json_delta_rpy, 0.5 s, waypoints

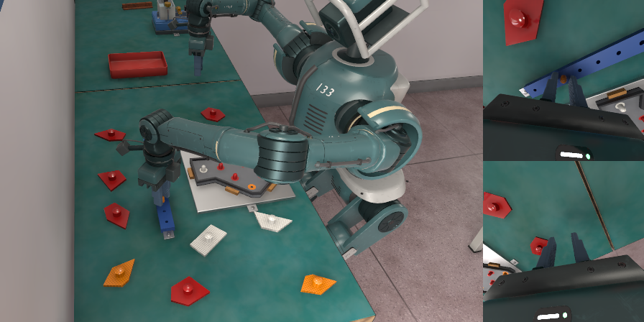R 328 -383 108, -1 0 -100, -34 -94 0, 30. L 516 89 30, 0 0 -100, -64 -77 0, 22. Base. Camera 588 813 762, -26 -72 -64, -96 28 8

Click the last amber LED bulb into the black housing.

{"right": {"position": {"x": 0.1, "y": 0.0, "z": 0.0}, "rotation": {"roll": 0.0, "pitch": 0.1, "yaw": 0.0}}, "left": {"position": {"x": 0.0, "y": 0.0, "z": -1.0}, "grip": 0.00}}
